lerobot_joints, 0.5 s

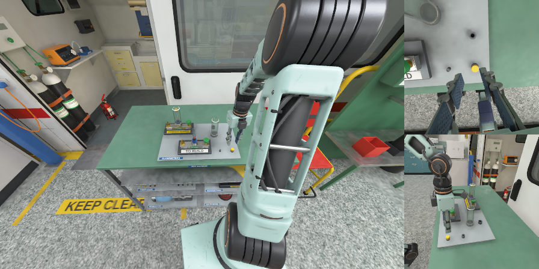R joints 23 19 3 114 -1 47 -19, 431 -149 98, 0 0 -100, 0 -100 0, 36. Torso joints 282. Camera -1 117 630, 69 -16 -71, -22 -98 0
{"j1.pos": 23.1, "j2.pos": 19.3, "j3.pos": 3.0, "j4.pos": 114.3, "j5.pos": -1.1, "j6.pos": 46.5, "j7.pos": -19.4, "grip.pos": 26, "t1.pos": 281.5}

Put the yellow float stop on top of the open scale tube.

{"j1.pos": 23.6, "j2.pos": 21.6, "j3.pos": 2.5, "j4.pos": 115.4, "j5.pos": -1.4, "j6.pos": 43.0, "j7.pos": -20.1, "grip.pos": 26, "t1.pos": 281.6}
